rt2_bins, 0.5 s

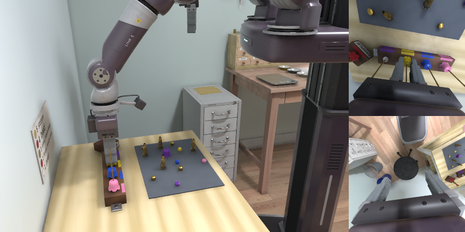R 322 -138 330, 0 0 -100, 0 100 0, 94. L 517 332 53, 0 0 -100, -31 95 0, 20. Base. Camera 285 980 431, 9 -92 -37, -100 -9 -2

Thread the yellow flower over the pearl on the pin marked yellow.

0 128 128 128 128 128 128 0 128 128 128 128 128 128 161 128 128 128
